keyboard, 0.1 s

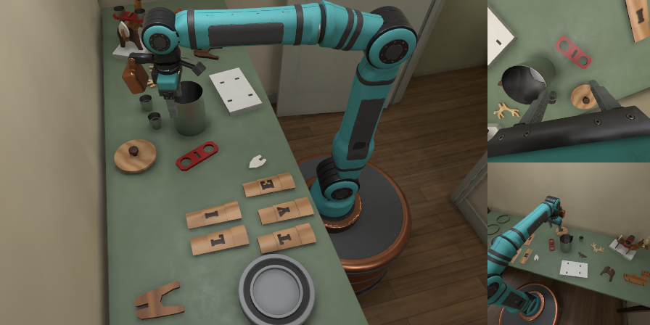R -193 690 762, 0 100 1, -2 1 -100, 78. Camera 894, 0 78 62, 100 0 0

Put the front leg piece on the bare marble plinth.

> a2 f7 s23 e3
